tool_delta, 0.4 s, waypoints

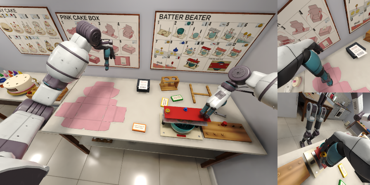R 413 554 350, 2 100 0, -88 1 -48, 19, tips 21 37 153, 34 77 154, 9 77 154. L -199 400 664, 0 100 0, -12 0 -99, 119, tips 21 13 152, 30 -130 154, 6 -130 154. Base. Camera 748, 0 73 68, 100 0 0

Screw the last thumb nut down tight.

R501500499499499557486t500499500i500499500m500499500 L499500500 B500500500
